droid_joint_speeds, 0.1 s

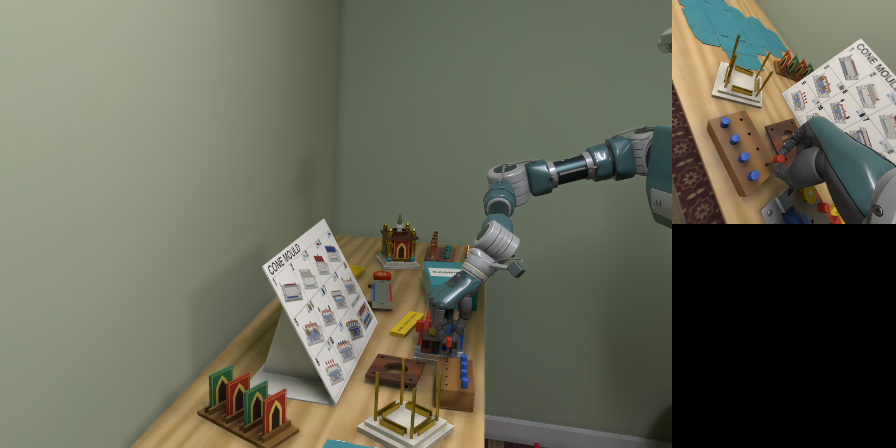R joints 73 12 -96 82 -140 61 -111, 589 123 94, 0 0 -100, 96 29 0, 2, tips 15 36 124, 16 60 125, 7 44 65, -10 42 58, -22 41 52. Torso joints 760. Base. Camera 878 1292 617, -4 -97 -24, -100 3 3

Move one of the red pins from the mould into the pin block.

[-0.04, -0.02, -0.02, -0.06, -0.04, -0.05, 0.01, 1.00, 0.000, 0.000, 0.000, 0.000, 0.000, 0.000, 0.000, 0.000, 0.000, 0.000, 0.000, 0.000, 0.000, 0.000, 0.000, 0.000, 0.000, 0.000, 0.00]
